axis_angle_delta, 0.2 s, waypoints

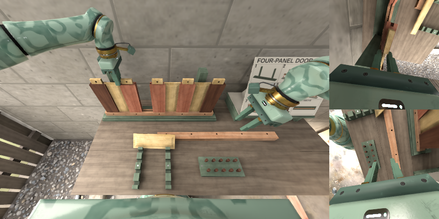R 363 -288 246, 0 28 -96, 100 0 0, 35. L 567 211 280, 0 3 -100, -100 0 0, 16. Base. Head 0 51. Camera 143 -1 603, 62 0 -78, 0 -100 0

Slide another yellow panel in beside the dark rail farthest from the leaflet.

right position: 0.3 3.6 -1.3; rotation: -1.00 0.02 0.00 2.0; gripper: 4.4
left position: 0.1 0.1 0.8; rotation: 0.96 0.26 -0.05 0.1; gripper: 2.0
base: 0.0 0.0 0.0
head: -0.2 -0.1
